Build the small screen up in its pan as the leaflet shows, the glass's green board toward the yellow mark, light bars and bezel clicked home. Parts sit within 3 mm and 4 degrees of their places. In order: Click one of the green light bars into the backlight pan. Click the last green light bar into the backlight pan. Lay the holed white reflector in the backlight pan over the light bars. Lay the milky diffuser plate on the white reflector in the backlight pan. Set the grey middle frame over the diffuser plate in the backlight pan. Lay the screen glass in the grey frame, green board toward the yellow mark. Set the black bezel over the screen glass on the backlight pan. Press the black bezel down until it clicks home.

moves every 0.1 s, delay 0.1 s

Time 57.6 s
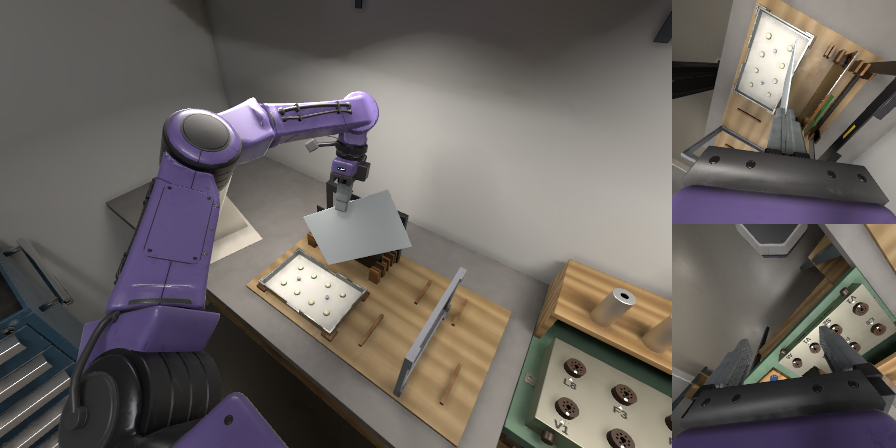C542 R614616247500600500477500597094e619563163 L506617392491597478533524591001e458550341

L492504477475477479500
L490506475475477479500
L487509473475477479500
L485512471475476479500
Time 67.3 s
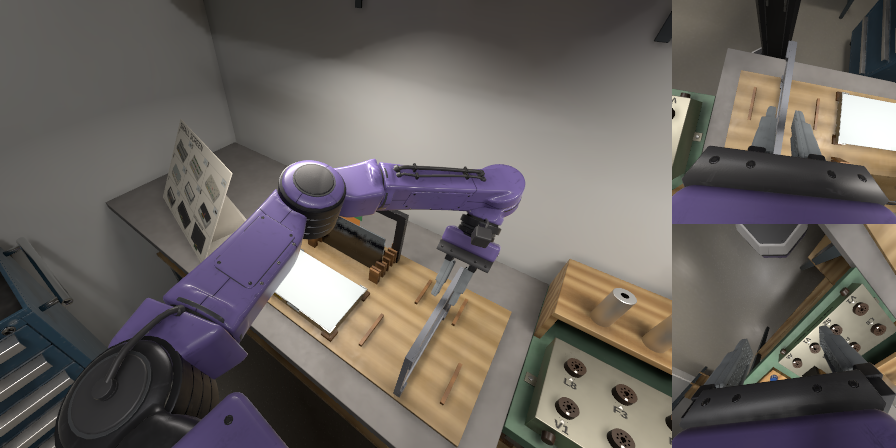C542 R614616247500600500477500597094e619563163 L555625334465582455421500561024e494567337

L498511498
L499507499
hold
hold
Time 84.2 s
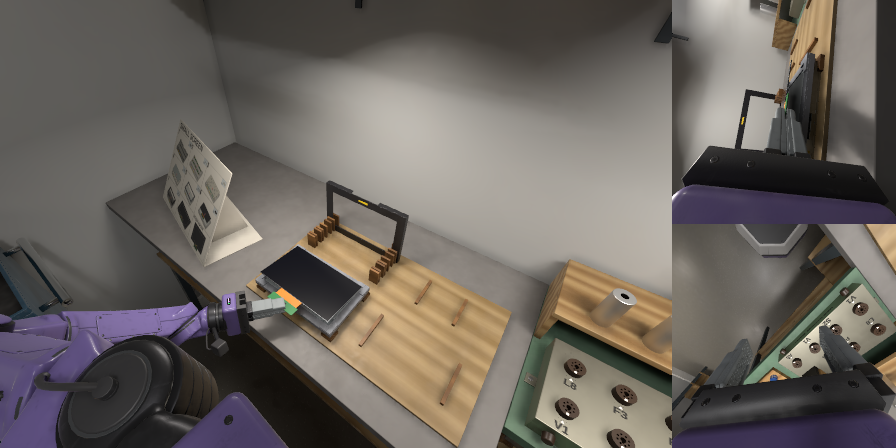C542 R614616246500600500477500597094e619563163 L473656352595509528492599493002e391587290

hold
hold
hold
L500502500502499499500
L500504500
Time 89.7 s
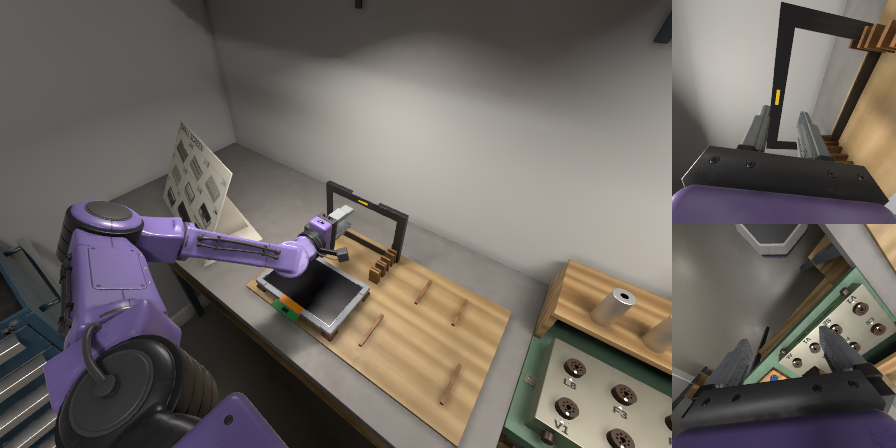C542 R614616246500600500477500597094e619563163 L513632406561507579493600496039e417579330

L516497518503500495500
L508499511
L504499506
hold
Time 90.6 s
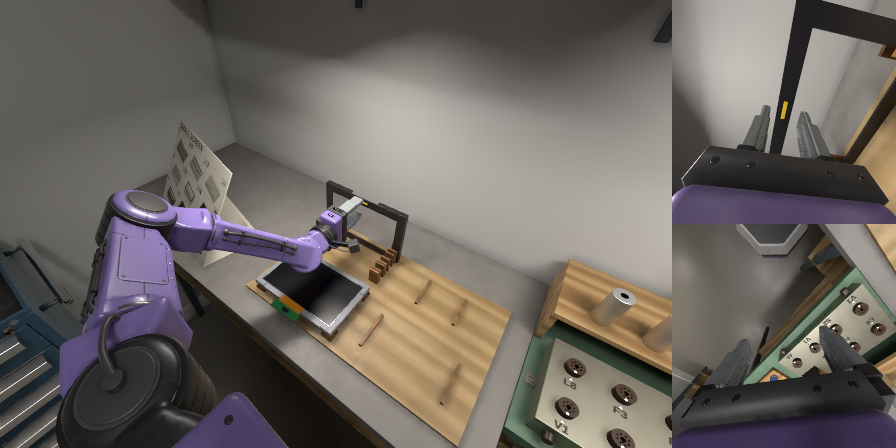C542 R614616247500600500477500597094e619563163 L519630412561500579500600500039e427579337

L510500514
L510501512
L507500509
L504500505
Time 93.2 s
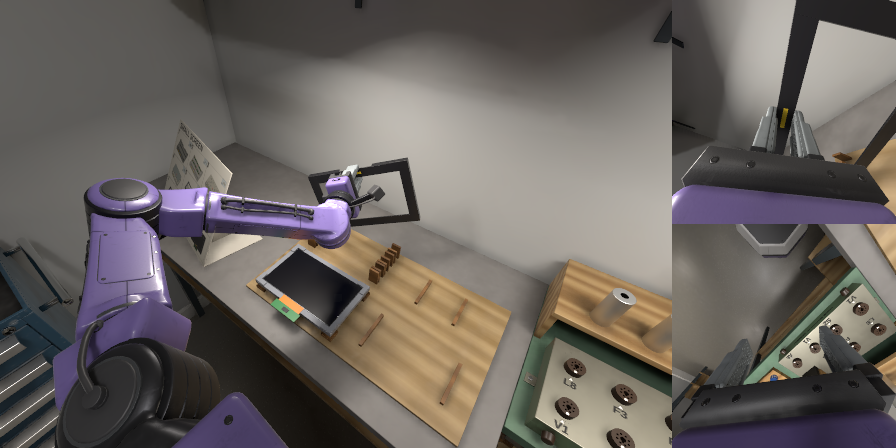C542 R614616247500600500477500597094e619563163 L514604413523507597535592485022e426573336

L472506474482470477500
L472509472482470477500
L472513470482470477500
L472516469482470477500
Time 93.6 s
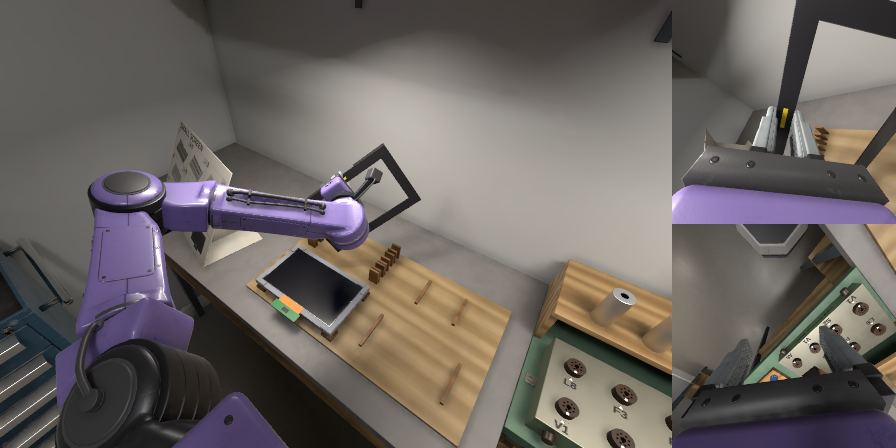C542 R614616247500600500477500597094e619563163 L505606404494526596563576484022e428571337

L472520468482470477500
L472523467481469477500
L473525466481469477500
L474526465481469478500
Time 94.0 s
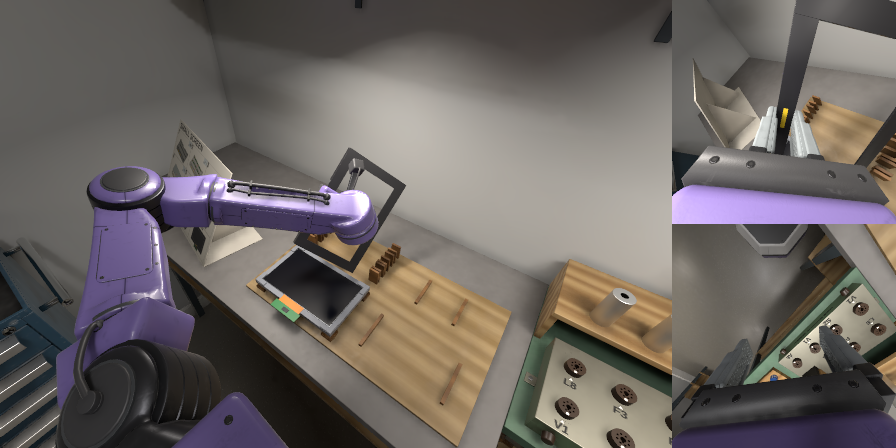C542 R614616247500600500477500597094e619563163 L496612394473550582585553495022e428569338

L475528464482470478500
L476530464482470478500
L477532464482470478500
L479533465481469478500
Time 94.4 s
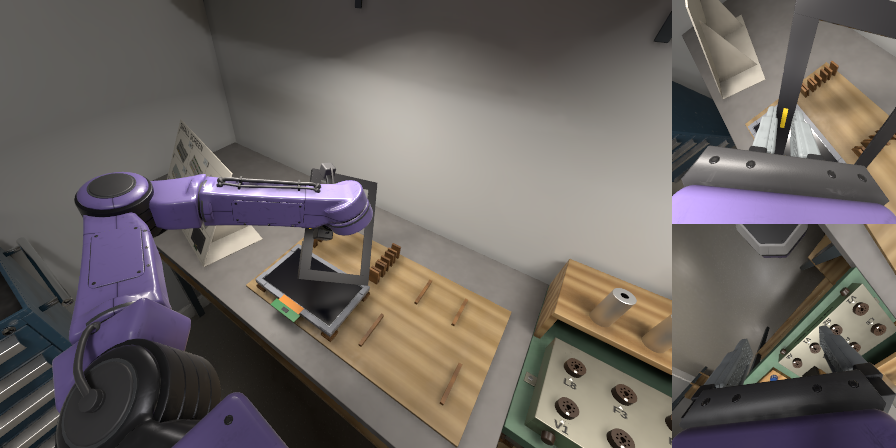C542 R614616247500600500477500597094e619563163 L488620383465571561593534514022e424571336

L481533466481469478500
L483534468482469478500
L485535469483470478500
L487536472483470478500
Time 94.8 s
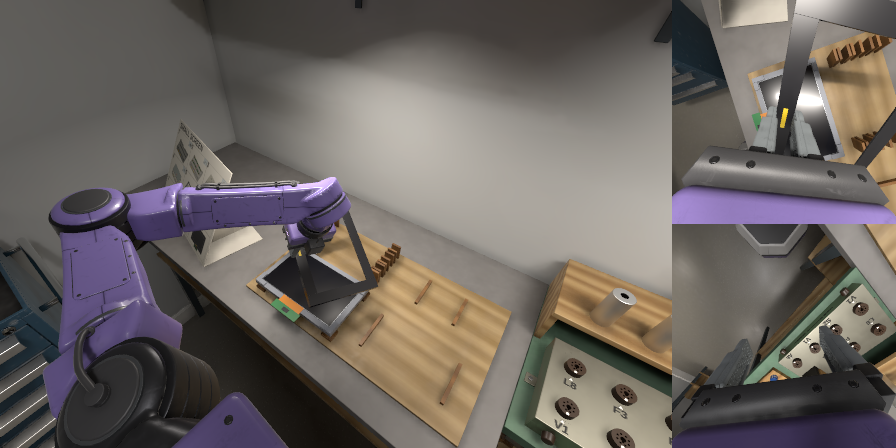C542 R614616246500600500477500597094e619563163 L481632370471592528588514546022e417575330

L489535474484471479500
L492533479486474481500
L495530484489479484500
L497529490493486489500
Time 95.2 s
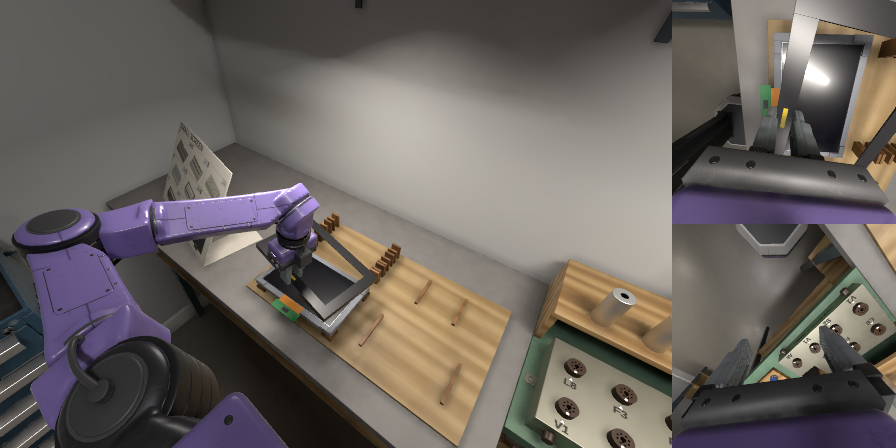C542 R614616247500600500477500597094e619563163 L477645361490599503570505571022e408578323

L499528495496492494500
L499522498
L500515500
L500508500
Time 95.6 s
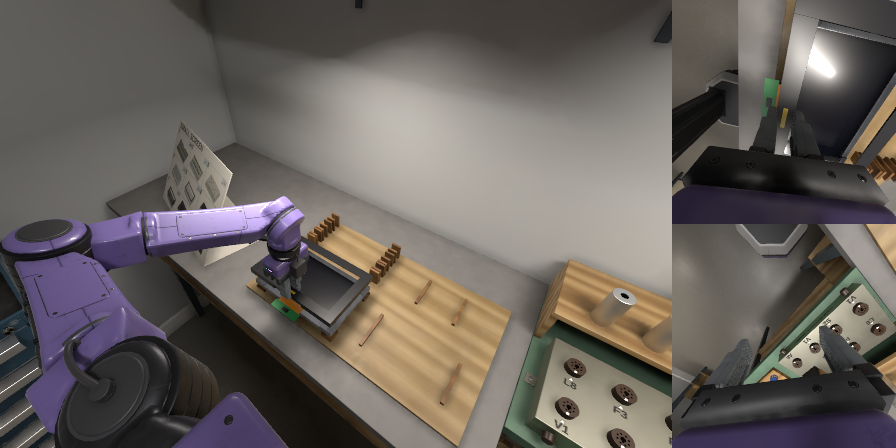C542 R614616247500600500477500597094e619563163 L476654359499600495561504579022e406579320

L500504500
L500502500
L500501500
hold
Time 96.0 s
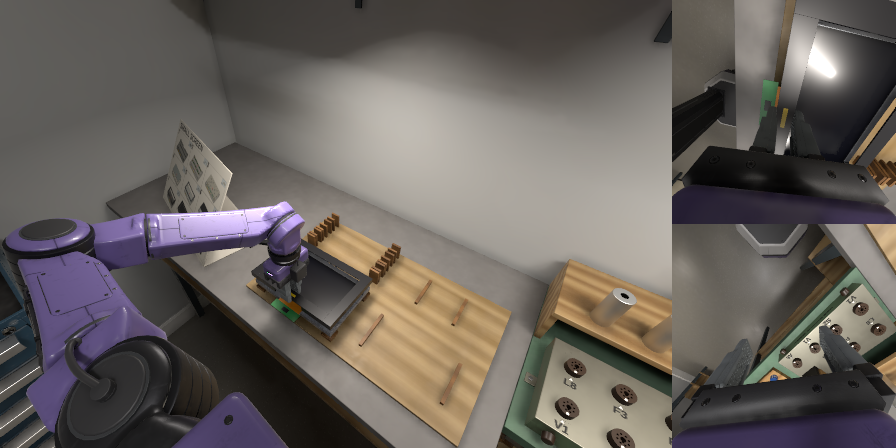C542 R614616247500600500477500597094e619563163 L476656359500600495561504579022e406579321

hold
hold
L500502499
L500505500
L501507500
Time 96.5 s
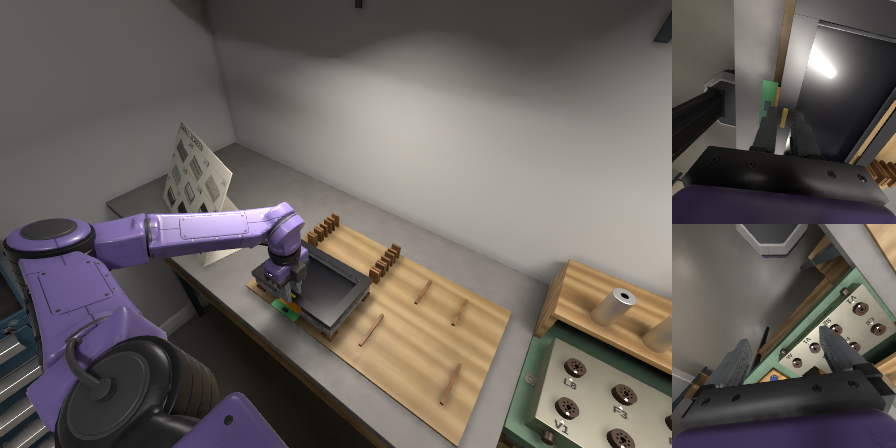C542 R614616247500600500477500597094e619563163 L476657359500600495561504579022e406579321

L501507500
L500505499
L500503497501501499500
L500503497
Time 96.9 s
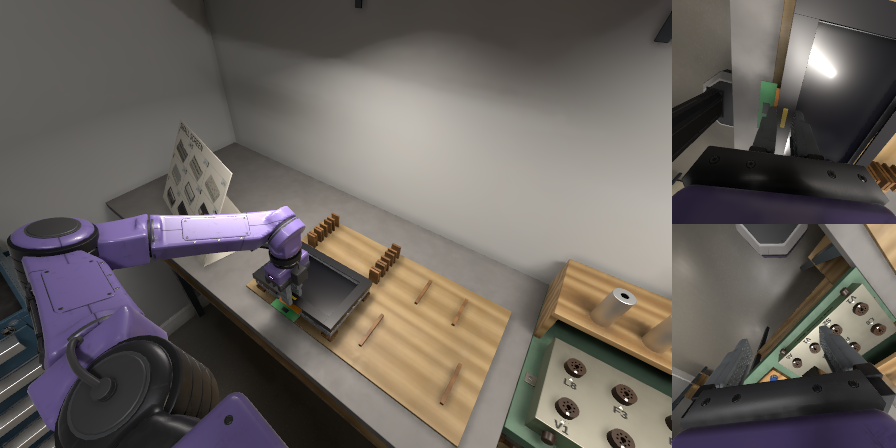C542 R614616246500600500477500597094e619563163 L476659359500600495561504579022e407579321

L500504497502500500500
L500505498502500500500
L500506499503500500500
L500506500503500499500
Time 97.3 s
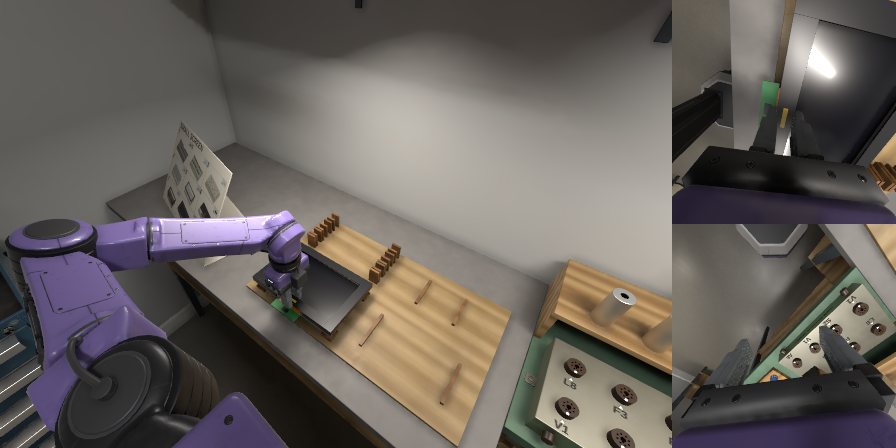C542 R614616247500600500477500597094e619563163 L476661358500600497561502579022e407579321

L500506500503500499500
L500505500
L500504500
hold
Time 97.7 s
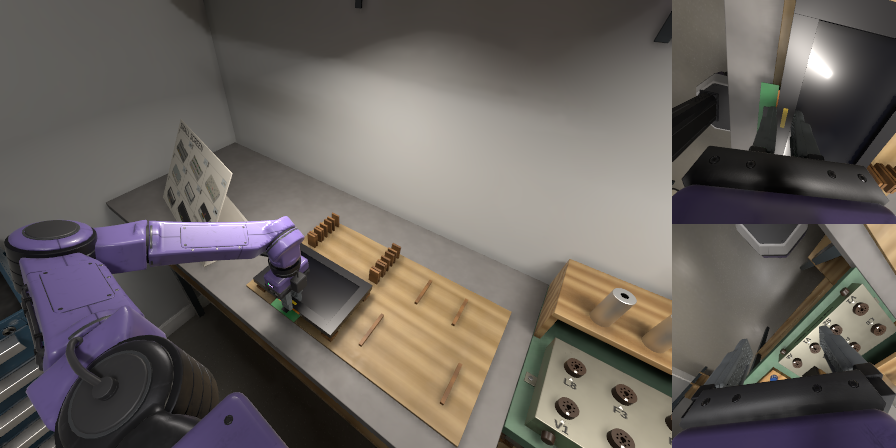C542 R614616247500600500477500597094e619563163 L476663358501600500561500579022e406579320

L500501501500500500510
L500501501500500500509
hold
hold
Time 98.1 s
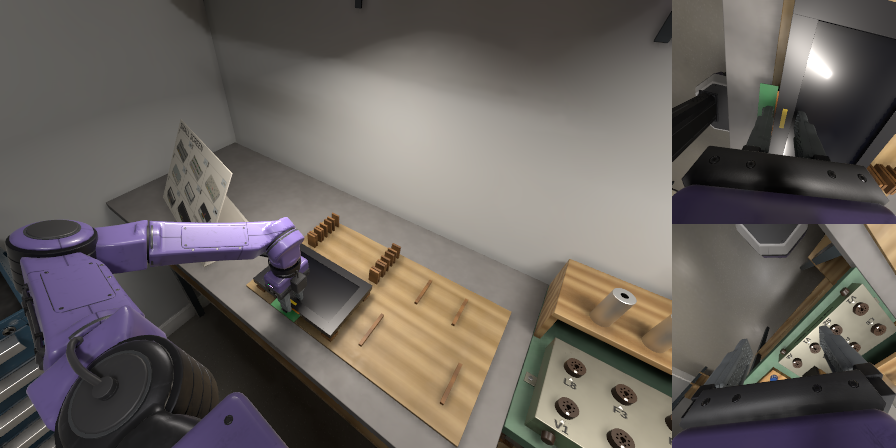C542 R614616247500600500477500597094e619563163 L476663358501600500561500579031e406579320

hold
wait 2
R493502506500500500460 L500491500
R483504514500500500460 L500481501501499500500e495497496
R468507525500501500460 L501470510503496498500
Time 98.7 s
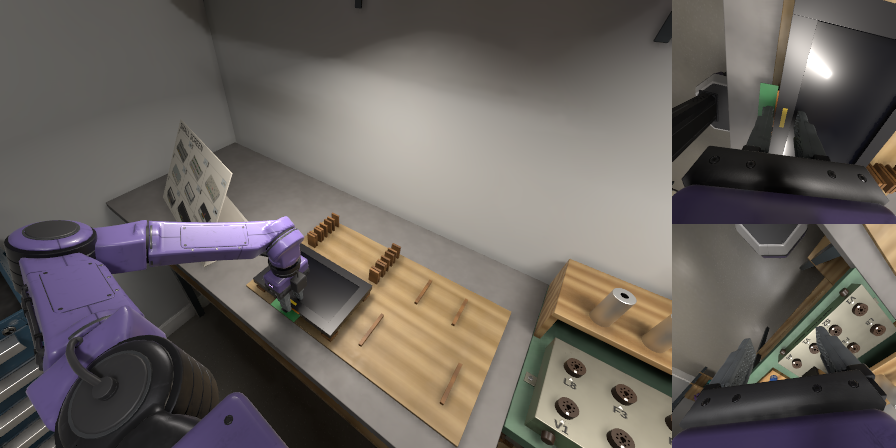C542 R613617248500600500477500597070e619563163 L476662358501600500561499579031e406579320

R456510534501502501460 L502466523506493497500
R448512541502504501460 L503471543508491495500
R444512545503505503482 L504480560509489495469
R443512547504506504500e506498559 L505489571509489494500
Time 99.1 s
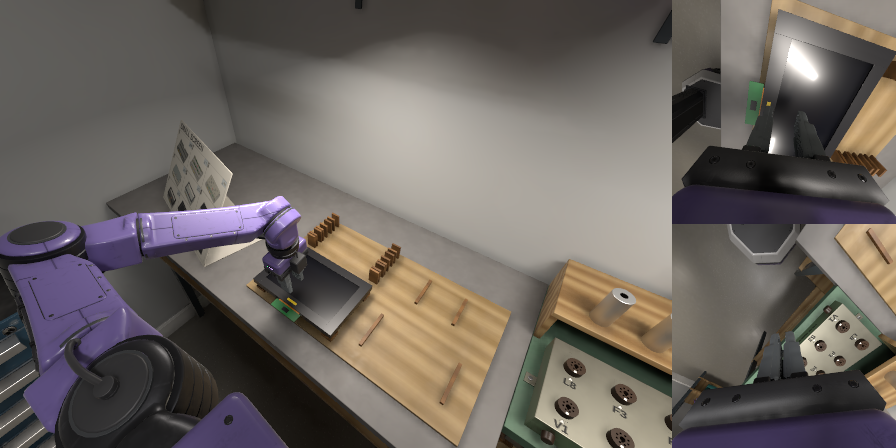C542 R601619257500600500479500598007e622559176 L477653365504600506556493583031e405579319

R442512547504507505500e504505559 L506494574508489494500
R442512546505509506500e500508559 L505498574508489495500
R441511546506510508500 L504501571508490496500
R441510547507511509500 L503509559508491497500
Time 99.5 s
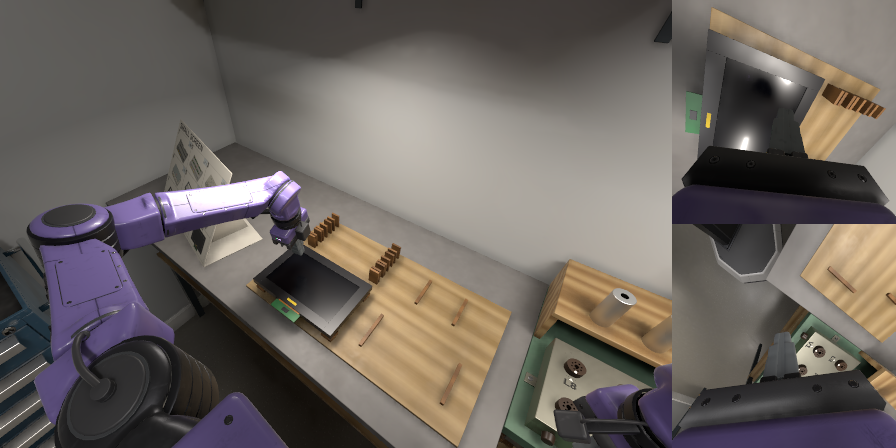C542 R580624274495600505489495599000e623559196 L479650391509598517542481589000e412577326

R440510547508512510500 L502517544506493498500
R440510547508513510500 L501521525
R441510547508514511500 L500518511503498500500
R441510547509515512500 L500513503
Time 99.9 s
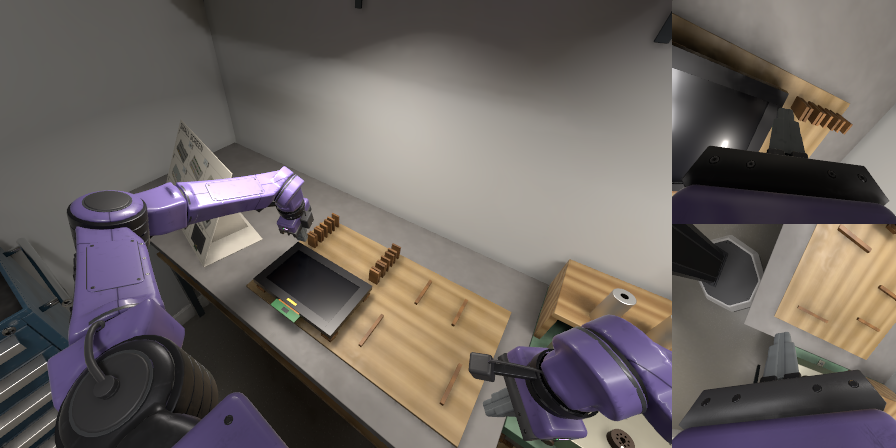C542 R560628290486598513503487599000e620563215 L479655405510597523535475590000e420576333

R441511547509517513500 L500507500501500500500
R441511547509518515500
R441511548509519516500e476535538 Le500500500
R442512549509520517500 L500501500
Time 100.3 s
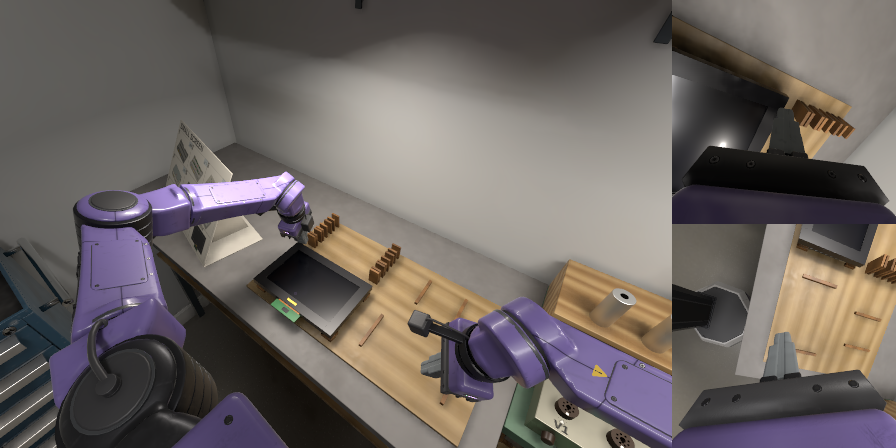C542 R540632306476593526525480595000e613571231 L479658406510597524535474590000e421577334

R442513548509521517500
R443514548508522518500
R444516547508523519500 L500500499
R445519547507525520500
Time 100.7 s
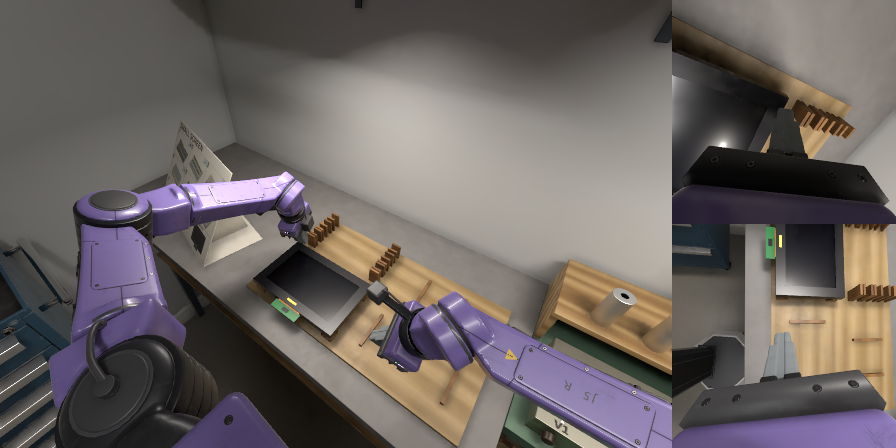C542 R520636322466585541550480584000e603582243 L479657406510597524535474590000e421576334

R447522545506526521500e455549519
R451524542505526520500
R458526536503525519500
R469528527502520515500
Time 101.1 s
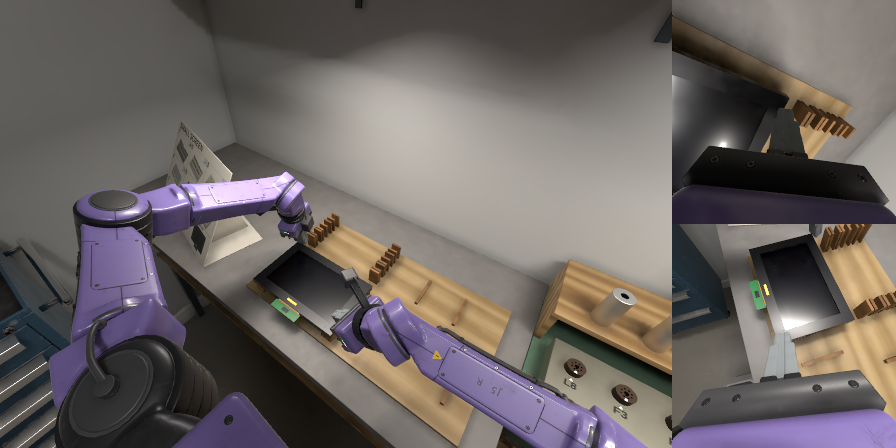C542 R505643335462575554573489567000e589597250 L479658406510597524535474590000e421576334

R480529518501515511500
R490526510
R496521505501504503500
R500514502
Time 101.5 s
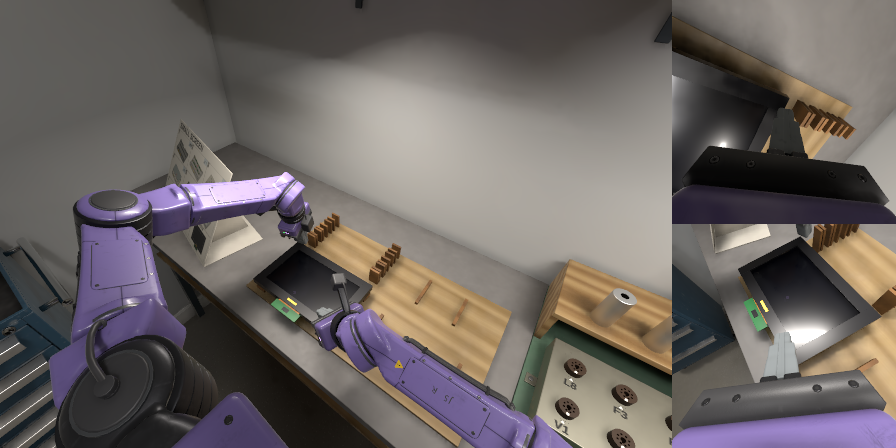C542 R496652343463569562586500552000e577608251 L479658406510597524535474590000e421576334

R501508500
hold
hold
hold
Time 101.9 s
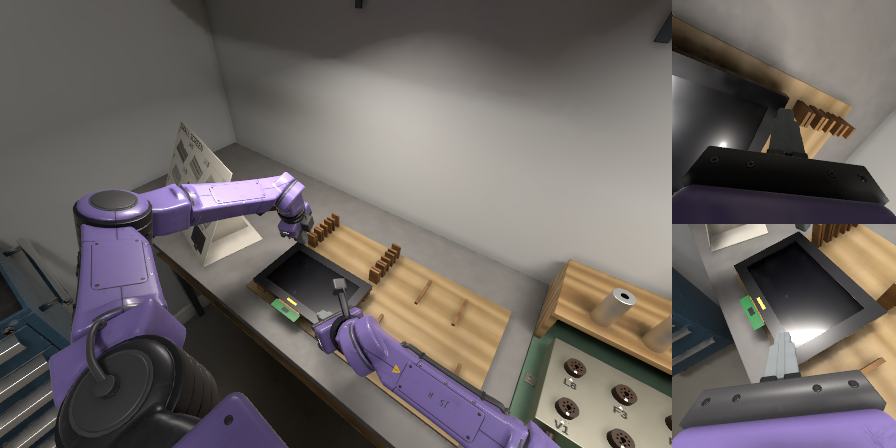C542 R495655343463568563586500551000e576610250 L479658406510597524535474590000e421576334

R501505500 L500504500
R501510501 L500508499
R501512501 L500511499
R500510500 L500510500
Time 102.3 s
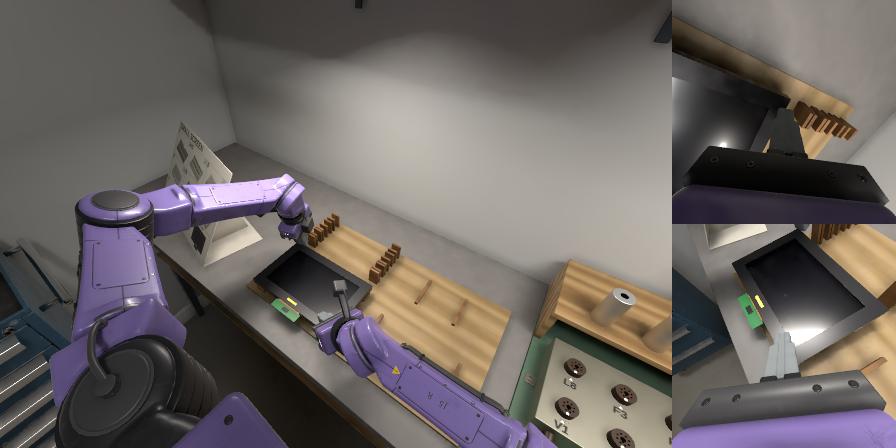C542 R496657343463568563586500551000e576611250 L479659406510597524535474590000e422577334

R500509500 L500509500
R500508500 L500508500
R500507501 L501507500
R500508501 L501509501
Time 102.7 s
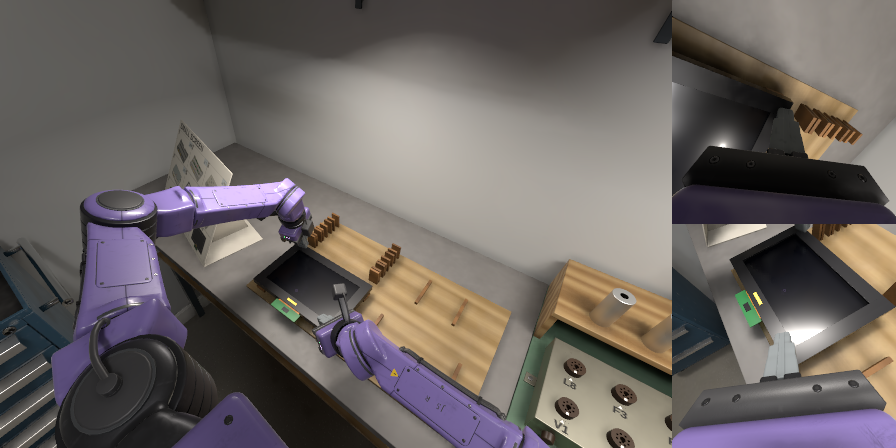C542 R496660344463568564586500551000e575612250 L479662406510596525535474590000e422577335

R500509502 L501510501
R501510503 L500511501
hold
hold
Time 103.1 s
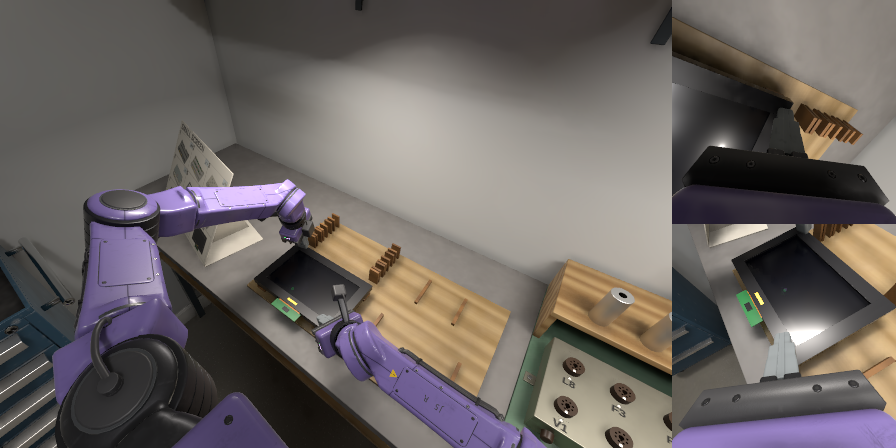C542 R495660345462567564586500551000e575612251 L479662407510596525535473590000e423577336

R502507502 L500506501
R502504502 L500503501
R502500501 L500498500
R502495501 L500494500
R501491500 L500490500
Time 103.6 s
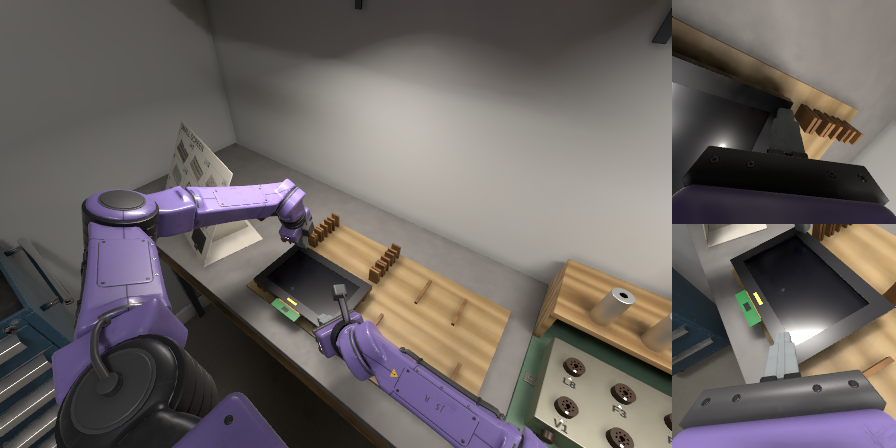C542 R495660344462567564586500551000e575612250 L479662406509596524535474590000e423577335

R500488499 L501487500
R500490498 L500489499
R500493499 L500493499
L500497500
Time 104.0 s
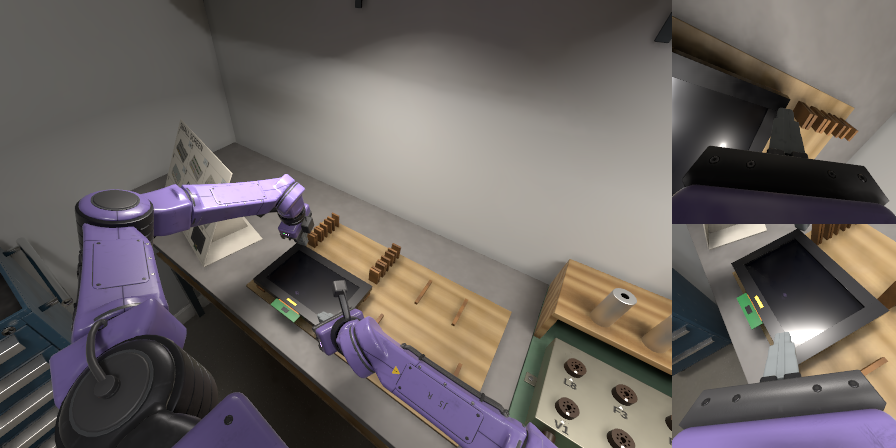C542 R496657343463568563586500551000e576610250 L479658406510597524535474590000e422576334

hold
hold
hold
hold
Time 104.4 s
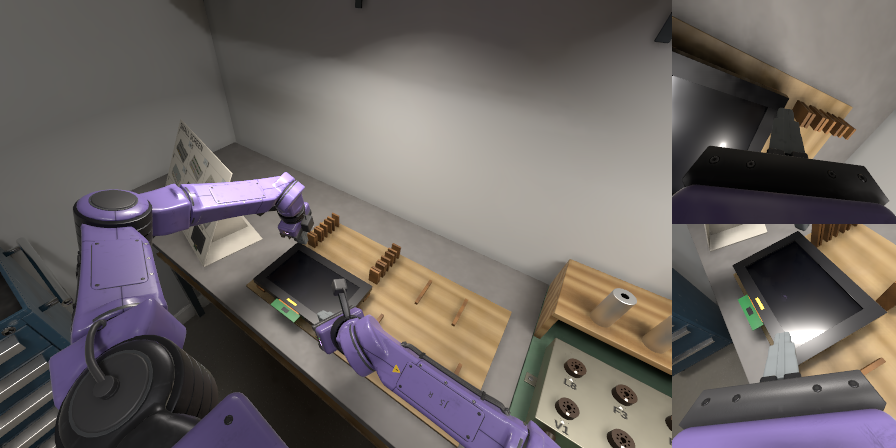C542 R496656343463568563586500551000e576610250 L479658406510597524535474590000e421576333

hold
R502491497 L500491499
R504480495 L499479498
R506464490 L499462496
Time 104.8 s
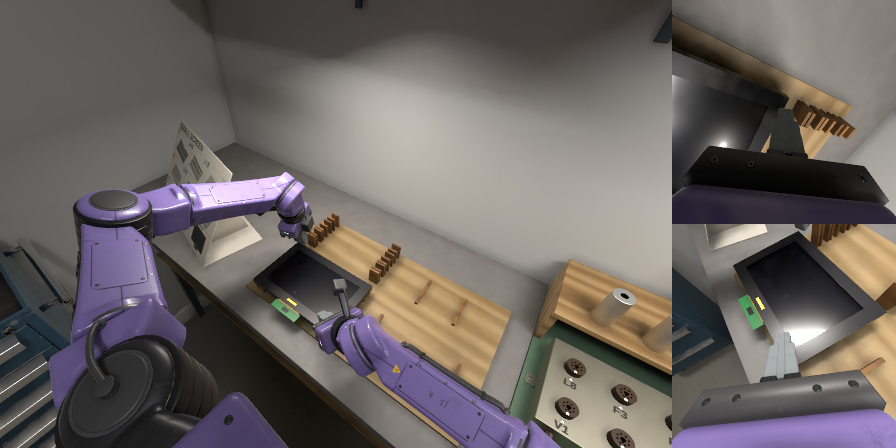C542 R496656343463568563586500551000e576610250 L479657406510597524535474590000e421576333

R508453486500500500540e520481501 L499450495500500501540
R508447485500500500540e521478501 L499445494500500501540
R508449486500500500540e518478501 L499447495500499500540
R506460489500500500540 L498459496500499500540
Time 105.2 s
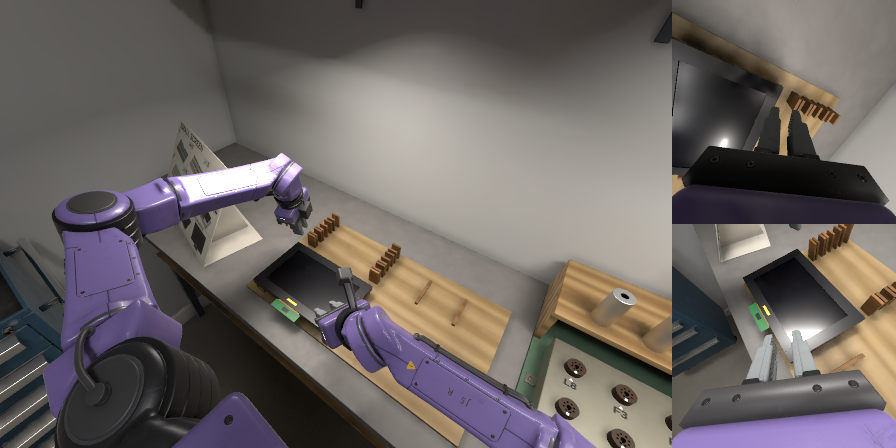C542 R498642339463568563586500551039e583604251 L479643405509597524535474590031e417575331

R504472493500500500535 L499471497500500500540
R502485496 L499484498499500500515
hold
R501498500
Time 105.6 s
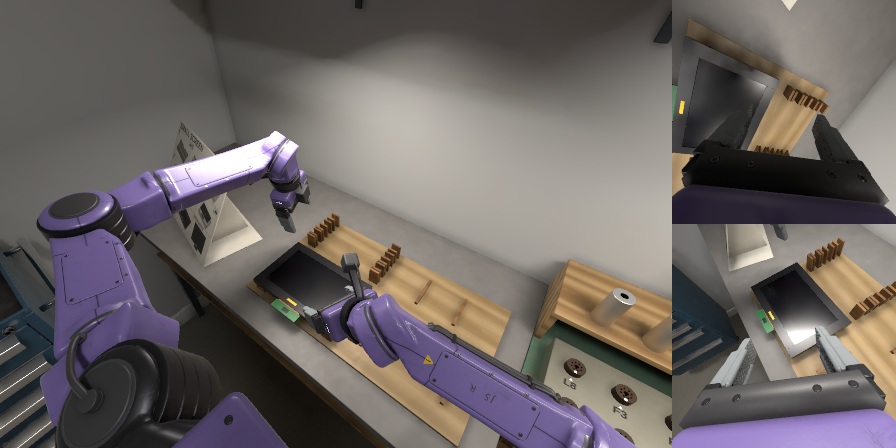C542 R500630336463568563586500551084e587599251 L478631403509597524535474590085e415574329

hold
hold
hold
hold
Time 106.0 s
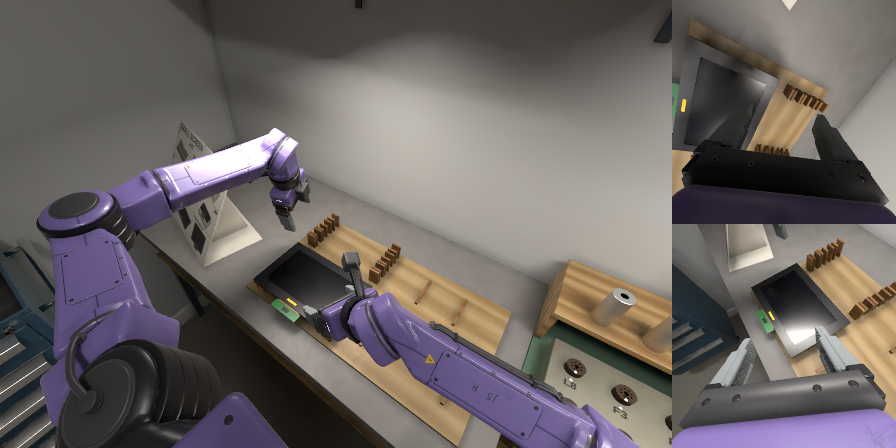C542 R500630336463568563586500551084e587598251 L478630403509597524535474590085e415574329

hold
L500500500
hold
hold
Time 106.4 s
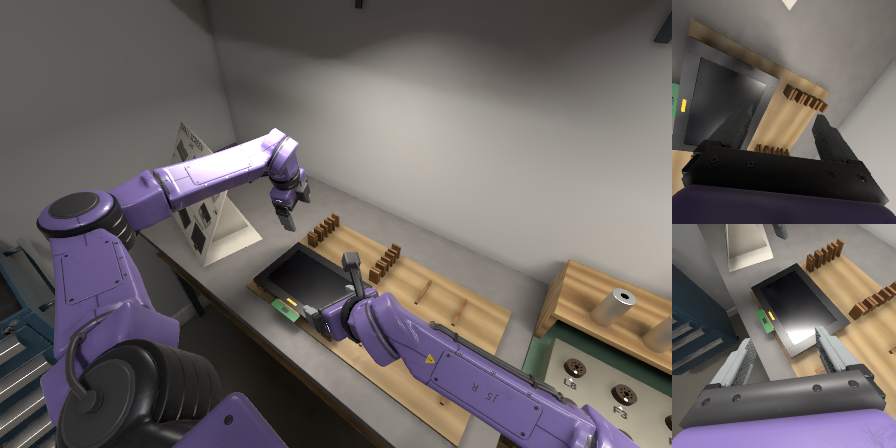C542 R500630336463568563586500550084e587598251 L478630403509597524535474590085e415574329

hold
hold
hold
hold
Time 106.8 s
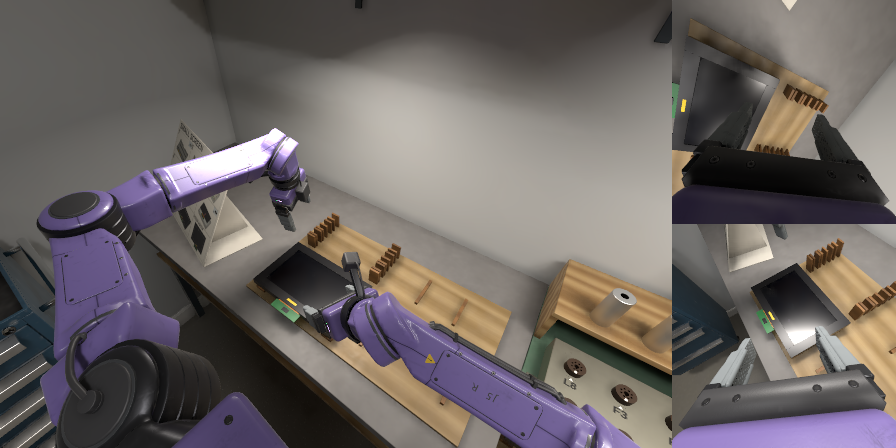C542 R500630336463568563586500550084e587598251 L478631403509597524535474590085e415574329

done
